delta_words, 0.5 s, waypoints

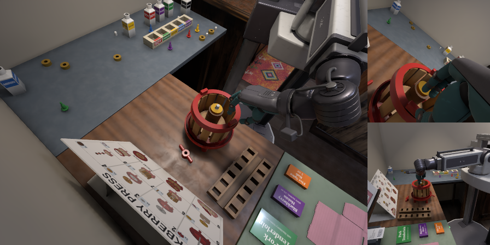R 204 418 296, -11 99 11, -70 -15 70, 28, tips 15 25 122, 23 69 123, 6 69 123, -9 31 78, -17 31 69. Base. Camera 641, 9 85 53, 99 -10 0

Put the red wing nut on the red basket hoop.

R left 2 up 2 tipaway 0 close 1t500501500i500500500m500500500r500500500l500501502 B496506500
